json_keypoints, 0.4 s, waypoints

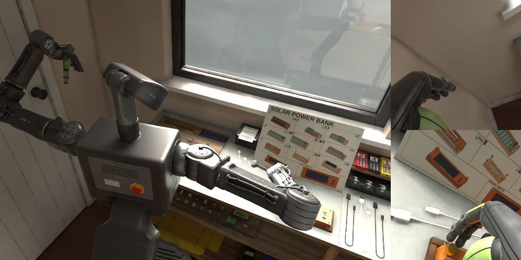R 287 -512 48, 1 0 -100, 92 -40 1, 20, tips 15 29 124, 24 64 125, 6 65 125, -10 41 64, -21 38 58. L 399 445 395, 0 0 -100, -100 0 0, 96, tips 15 12 123, 21 -106 124, 4 -106 125, -13 -107 122, -28 -104 102. Base. Camera -596 -346 1006, 77 17 -62, 24 -97 3
{"right": {"points": [285.5, -511.5, 167.6, 268.5, -504.0, 47.3, 305.6, -520.0, 47.9], "thumb": [14.7, 29.2, 123.9], "index": [23.8, 64.4, 125.3], "middle": [6.0, 64.8, 125.0], "ring": [-9.7, 40.8, 64.4], "little": [-21.2, 38.3, 58.1]}, "left": {"points": [399.5, 445.5, 515.3, 341.5, 445.4, 395.3, 457.5, 445.5, 395.3], "thumb": [15.1, 12.0, 123.1], "index": [21.1, -105.6, 124.2], "middle": [4.0, -106.2, 125.3], "ring": [-12.5, -106.9, 121.5], "little": [-28.1, -104.4, 102.2]}, "base": [0.0, 0.0, 0.000]}

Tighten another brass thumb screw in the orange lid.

{"right": {"points": [286.9, -515.1, 168.9, 269.9, -518.3, 48.4, 310.4, -513.9, 49.5], "thumb": [14.7, 29.9, 124.0], "index": [23.8, 64.3, 125.3], "middle": [6.0, 64.7, 125.1], "ring": [-9.7, 39.8, 66.0], "little": [-21.1, 39.1, 58.6]}, "left": {"points": [400.8, 445.4, 514.8, 342.7, 445.3, 394.9, 458.7, 445.4, 394.8]}}
